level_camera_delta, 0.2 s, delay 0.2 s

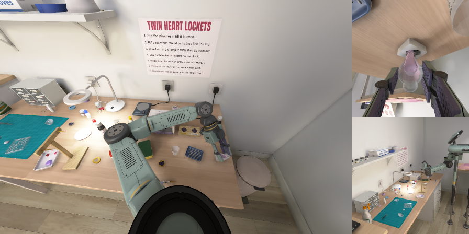R 228 527 269, 44 74 -51, 76 0 65, 41. Base. Head 4 45. Camera 577, 0 71 71, 100 0 0

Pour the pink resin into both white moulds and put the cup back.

R499499501494500494499 B500500500
